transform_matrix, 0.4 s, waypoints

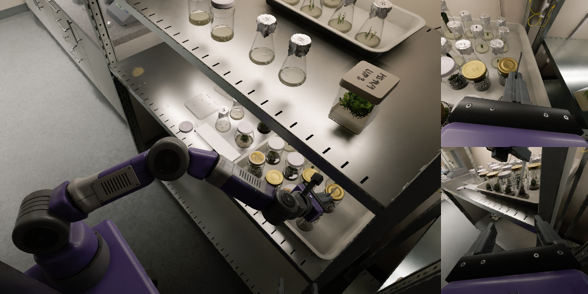R 451 -295 67, 71 64 -31, 67 -74 -1, 80. L 677 -184 145, 83 -18 -52, -22 -98 -1, 2. Camera 161 -309 952, 39 47 -79, 77 -64 1
right matrix: 0.238 0.668 0.705 0.451 0.205 -0.744 0.635 -0.295 0.949 -0.006 -0.314 0.067; gripper: 0.080
left matrix: 0.511 -0.216 0.832 0.677 -0.120 -0.976 -0.180 -0.184 0.851 -0.008 -0.525 0.145; gripper: 0.002

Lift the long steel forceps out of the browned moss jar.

right matrix: 0.238 0.668 0.705 0.451 0.206 -0.744 0.635 -0.295 0.949 -0.006 -0.314 0.067
left matrix: 0.460 -0.132 0.878 0.670 -0.085 -0.991 -0.105 -0.183 0.884 -0.026 -0.467 0.150; gripper: 0.000
